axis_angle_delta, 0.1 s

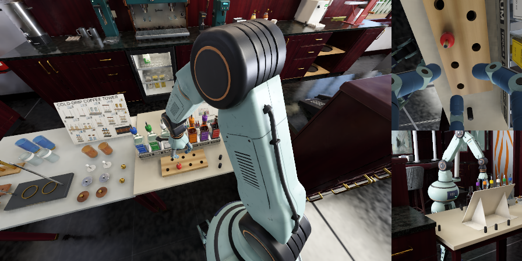R 401 108 936, -1 0 -100, 60 -80 0, 43, tips 0 -30 147, 26 15 147, -26 15 147. Base. Camera 40 179 1552, 58 -26 -77, -41 -91 0

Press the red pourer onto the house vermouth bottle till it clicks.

position: -0.9 2.1 -4.4; rotation: 0.92 -0.39 0.08 0.4; gripper: 4.3; thumb: 0.0 0.0 0.0; index: 0.0 0.1 0.0; middle: 0.0 0.0 0.0
base: 0.0 0.0 0.0
